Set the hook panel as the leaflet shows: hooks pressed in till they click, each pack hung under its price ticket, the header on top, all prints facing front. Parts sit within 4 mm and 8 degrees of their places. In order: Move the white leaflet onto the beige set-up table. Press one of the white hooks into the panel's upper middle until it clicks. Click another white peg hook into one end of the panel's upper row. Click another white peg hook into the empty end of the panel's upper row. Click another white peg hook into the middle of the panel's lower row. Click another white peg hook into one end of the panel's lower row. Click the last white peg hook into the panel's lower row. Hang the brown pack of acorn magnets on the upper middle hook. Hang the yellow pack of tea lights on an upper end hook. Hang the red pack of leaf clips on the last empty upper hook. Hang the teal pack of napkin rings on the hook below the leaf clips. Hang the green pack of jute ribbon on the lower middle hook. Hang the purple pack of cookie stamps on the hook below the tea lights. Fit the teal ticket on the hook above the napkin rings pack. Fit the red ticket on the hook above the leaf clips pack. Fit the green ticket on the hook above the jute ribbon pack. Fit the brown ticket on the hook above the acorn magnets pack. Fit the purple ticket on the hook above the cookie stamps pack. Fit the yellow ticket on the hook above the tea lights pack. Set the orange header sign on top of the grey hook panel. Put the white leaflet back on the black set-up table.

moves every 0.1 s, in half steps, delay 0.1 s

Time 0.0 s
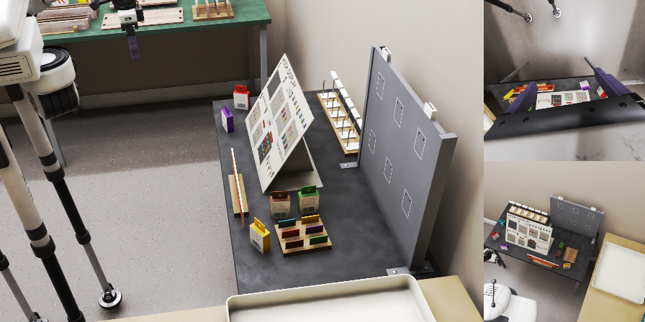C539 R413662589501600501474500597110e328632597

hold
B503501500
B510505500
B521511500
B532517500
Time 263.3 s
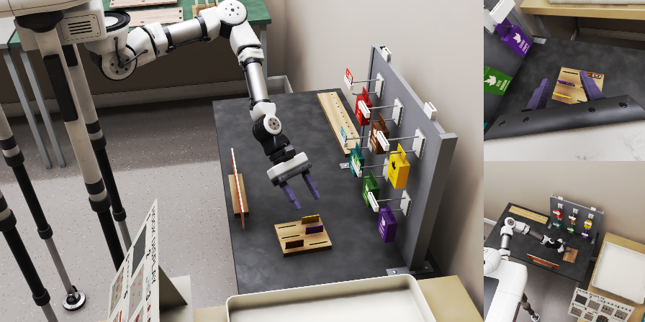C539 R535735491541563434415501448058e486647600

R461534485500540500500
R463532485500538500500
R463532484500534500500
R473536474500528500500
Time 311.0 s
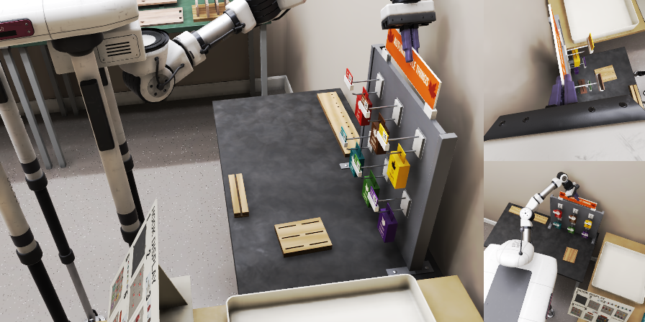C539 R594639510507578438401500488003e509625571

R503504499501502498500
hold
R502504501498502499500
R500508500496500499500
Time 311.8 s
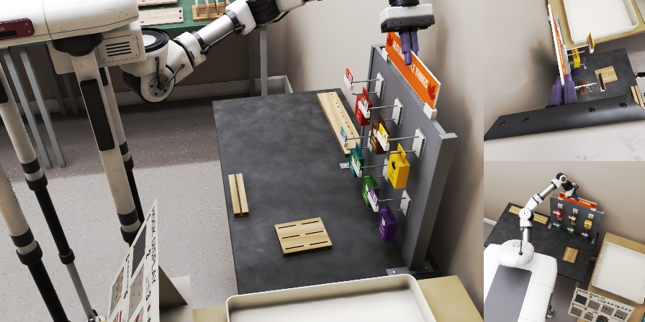C539 R594641510508577436401500488003e509627573

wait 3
R500506500
R500510500
R499514502
R499512502500502500527
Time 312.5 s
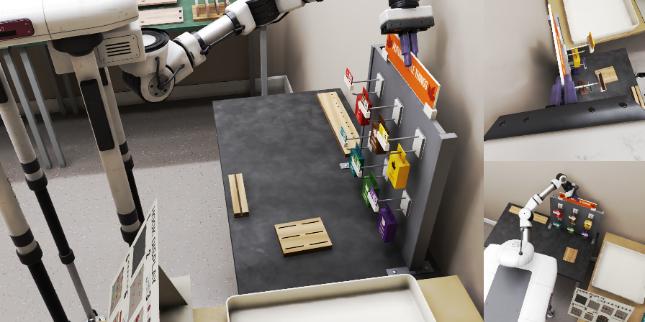C539 R594642510508577436401500488003e508627574

R499508502
R500504500
hold
hold
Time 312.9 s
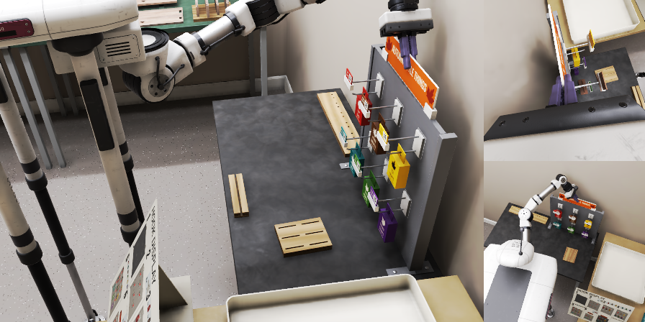C539 R594644510507577436401500489014e509628574

hold
R499498502
R499490508
R499478516
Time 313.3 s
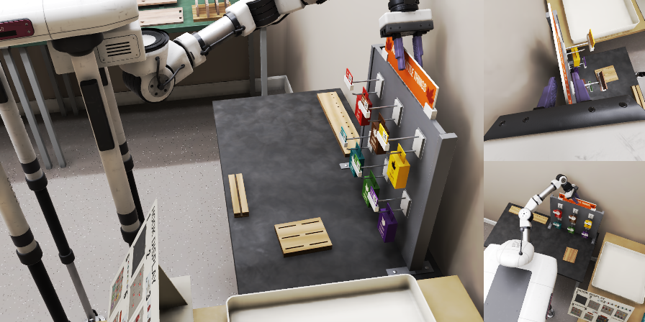C539 R594644511507577436401500489030e509628574

R496462530
R493452540
R483454532498498499500
R468464515494496500510
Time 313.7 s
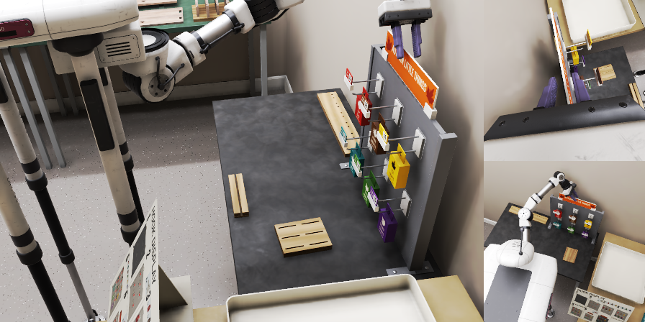C539 R593636517507577436401500489030e507624575

R445480488489494501500
R424490468485492499500e443508576
R410496455484492499500e431510580
R401498450481490500500e431512574
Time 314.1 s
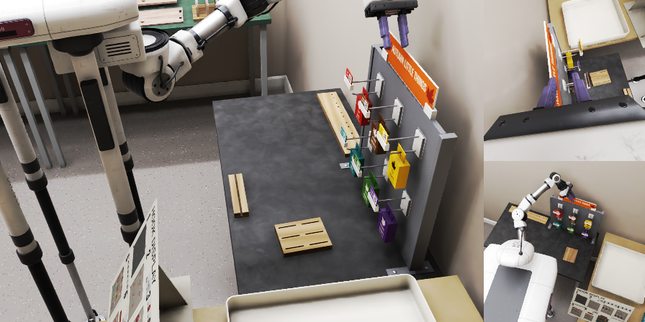C539 R581632514511572431401500484040e496625589

R398500447483490501500e434514565
R398502445483492501500e438510553
R401502444485492501500e444504542
R401506442489492503500
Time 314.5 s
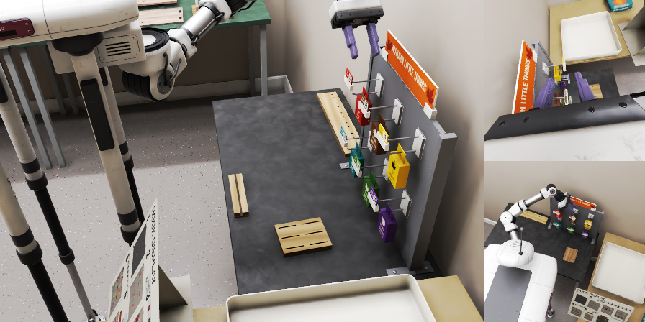C539 R561632503516563424403498478040e483626600

R402508440491492503500
R404512439494492504500
R408514436498492506500
R410516434503492505500
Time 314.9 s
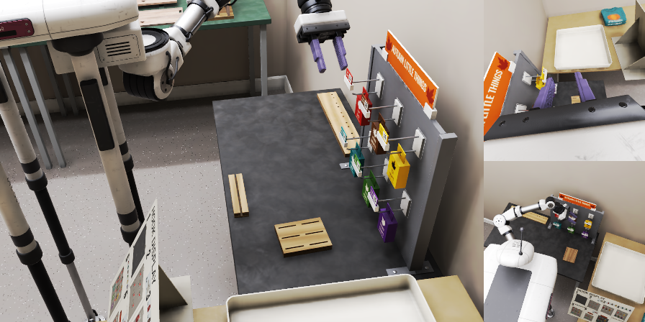C539 R542634491520560422404495472040e474622604

R411522430506494506500e492462487
R416528430510496508500e520478479
R421534427516496509500e547484465
R425538427523496512500e564476447
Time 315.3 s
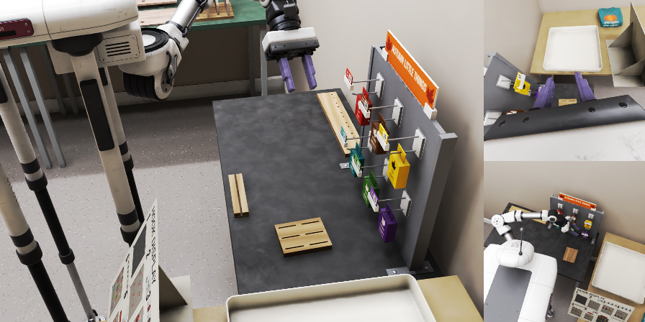C539 R524639477520565427406492467040e476615599

R432542425530498512500e582472426
R442544426534498513500e595476405
R450546429535500514500e604486391
R454546430537502516500e606502377
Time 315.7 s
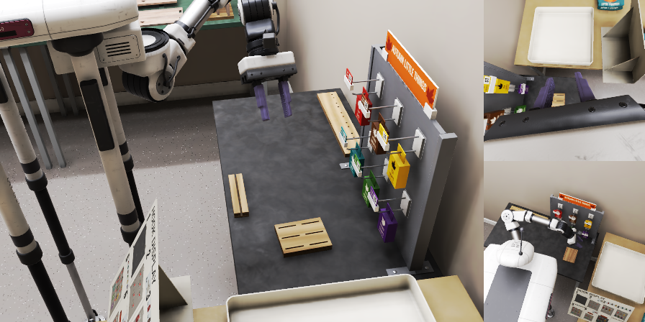C539 R511648462515580442407491463040e494611582

R451546425534504518500e604518364
R447544419532504519500e597534353
R440538415525506519500e587552348
R436534413521510520500e571564349
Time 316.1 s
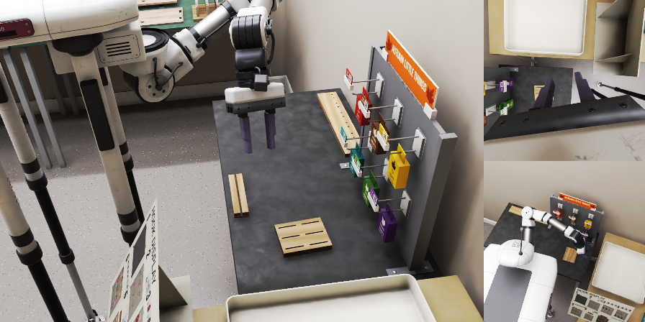C539 R501657446503593462408488463040e514617553

R433532410513512519500e546550361
R431528410508512520500e525530380
R429522409502510520500e512522394
R429516409496512520500
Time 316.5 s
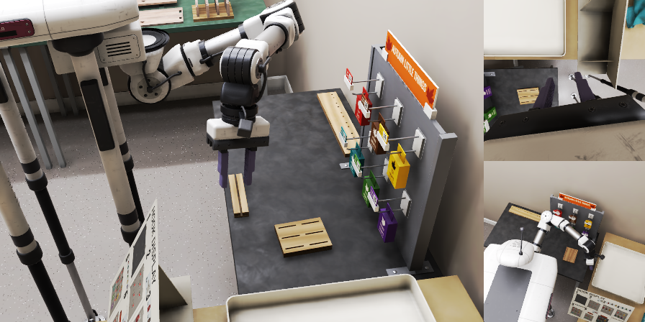C539 R487663428487595471408478469040e521625527

R427514408491512520500
R425510408487514521500
R425506410482514522500
R428504413478514522500
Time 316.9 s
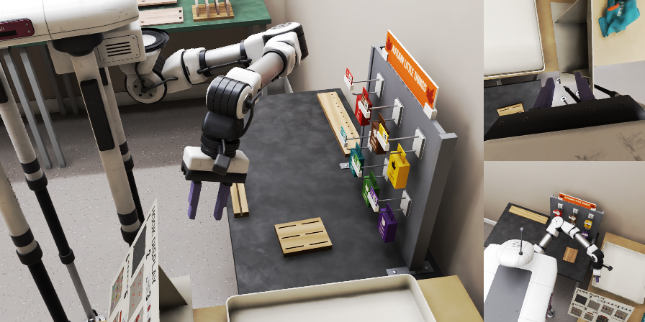C539 R473665409471590468409463479040e521632509

R435514423481510519500
R447526438485506512500
R463530458492504506500
R480524477
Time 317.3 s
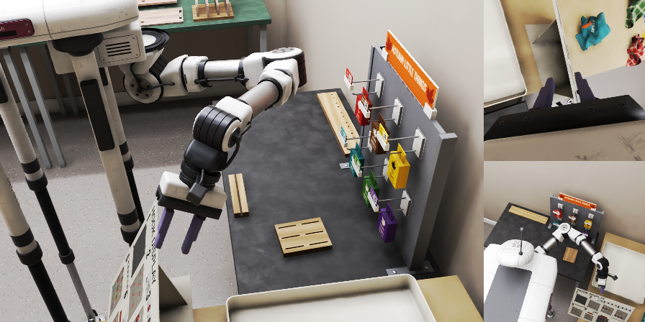C539 R460669395459582461413452490040e519639498

R492514491497500501500
hold
hold
hold
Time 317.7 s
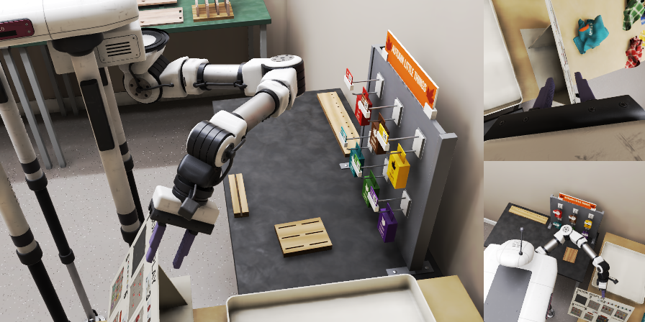C539 R459672393458582460413451491040e519640497

hold
R496506492500498500500
R492516487500496500500
R485526480500494500500
R482534477
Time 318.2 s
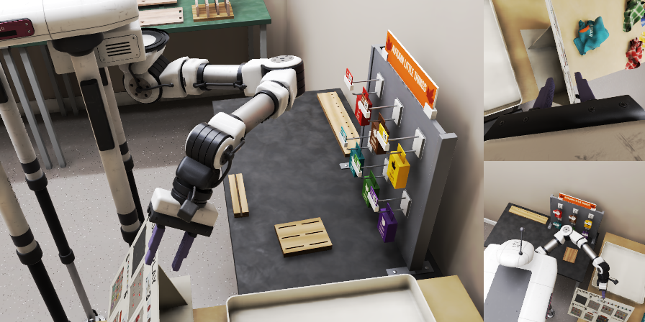C539 R458674391459582459414451489040e518640496

R480538477
R482538479498498499500
R484532484
R487526489
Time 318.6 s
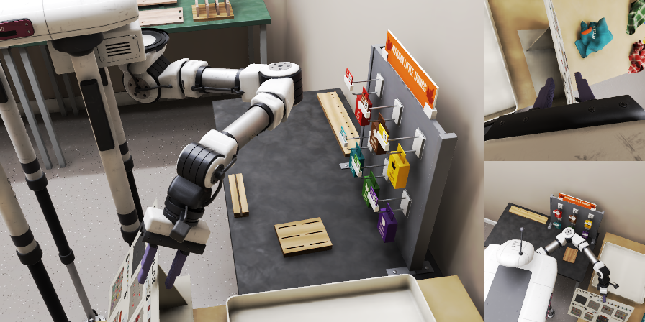C539 R454681386460581458414451488040e517643491

R492514493
hold
hold
R500500500500500500460
